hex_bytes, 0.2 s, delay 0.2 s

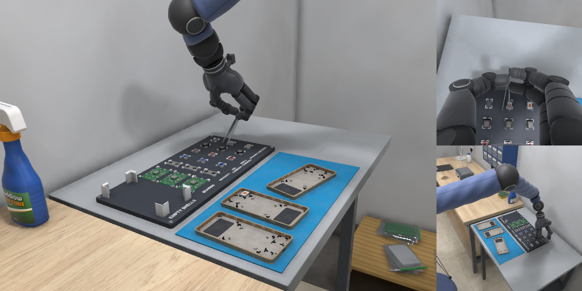R 47 328 1086, 33 82 46, 84 -3 -54, 0, tips 0 -11 160, 15 9 160, -15 9 160. Base. Camera 407, -1 36 93, 100 4 0

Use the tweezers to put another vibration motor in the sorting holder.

81781180E800800800FFF800800800800800800800800800800800800
